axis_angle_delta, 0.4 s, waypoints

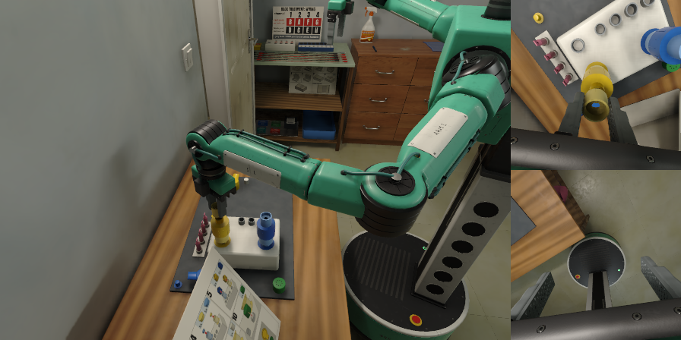R 495 -80 475, 0 0 -100, 0 -100 0, 110. L 555 623 213, 0 0 -100, -96 28 0, 29. Base. Camera 197 1049 764, 39 -68 -62, -88 -48 -2

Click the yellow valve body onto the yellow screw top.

right position: 0.0 0.0 0.0; rotation: 0.55 -0.83 0.13 0.1
left position: -0.2 0.0 -1.2; gripper: 2.1
base: 0.0 0.0 0.0
